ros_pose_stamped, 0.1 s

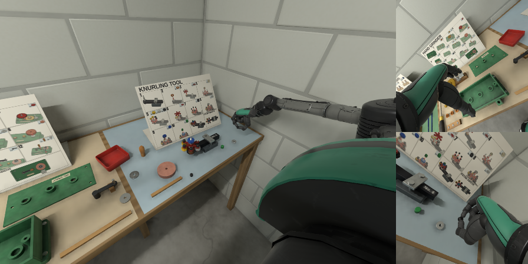R 461 -616 923, 8 1 -100, 100 2 8, 2, tips 18 34 106, 19 57 108, 7 45 63, -11 43 56, -22 42 51. L 439 264 1102, 0 0 -100, -100 0 0, 96, tips 15 12 123, 21 -106 124, 4 -106 125, -13 -107 122, -28 -104 102. Base. Head -38 34. Camera 101 -54 1368, 61 -50 -61, -61 -79 4
right_pose: {position: {x: 0.4614, y: -0.6162, z: 0.9233}, orientation: {x: 0.700, y: 0.713, z: 0.030, w: 0.025}}
right_gripper: {position: 0.0018}
right_thumb: {thumb_x: 0.0180, thumb_y: 0.0339, thumb_z: 0.1064}
right_index: {index_x: 0.0186, index_y: 0.0566, index_z: 0.1079}
right_middle: {middle_x: 0.0067, middle_y: 0.0446, middle_z: 0.0628}
right_ring: {ring_x: -0.0106, ring_y: 0.0429, ring_z: 0.0564}
right_little: {little_x: -0.0219, little_y: 0.0419, little_z: 0.0512}
left_pose: {position: {x: 0.4388, y: 0.2637, z: 1.1022}, orientation: {x: 0.707, y: -0.707, z: 0.000, w: 0.000}}
left_gripper: {position: 0.0960}
left_thumb: {thumb_x: 0.0151, thumb_y: 0.0120, thumb_z: 0.1231}
left_index: {index_x: 0.0211, index_y: -0.1057, index_z: 0.1242}
left_middle: {middle_x: 0.0040, middle_y: -0.1062, middle_z: 0.1253}
left_ring: {ring_x: -0.0125, ring_y: -0.1069, ring_z: 0.1215}
left_little: {little_x: -0.0281, little_y: -0.1044, little_z: 0.1022}
base: {forward: 0.0000, left: 0.0000, turn_left: 0.000}
head: {pan: -0.657, tilt: 0.598}

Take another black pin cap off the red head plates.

right_pose: {position: {x: 0.4607, y: -0.6235, z: 0.8788}, orientation: {x: 0.698, y: 0.715, z: 0.029, w: 0.025}}
right_gripper: {position: 0.0000}
right_thumb: {thumb_x: 0.0181, thumb_y: 0.0384, thumb_z: 0.1040}
right_index: {index_x: 0.0197, index_y: 0.0511, index_z: 0.1050}
right_middle: {middle_x: 0.0067, middle_y: 0.0447, middle_z: 0.0627}
right_ring: {ring_x: -0.0108, ring_y: 0.0432, ring_z: 0.0561}
right_little: {little_x: -0.0213, little_y: 0.0414, little_z: 0.0517}
left_pose: {position: {x: 0.4391, y: 0.2638, z: 1.1021}, orientation: {x: 0.707, y: -0.707, z: 0.000, w: 0.000}}
base: {forward: 0.0001, left: 0.0002, turn_left: 0.000}
head: {pan: -0.654, tilt: 0.597}
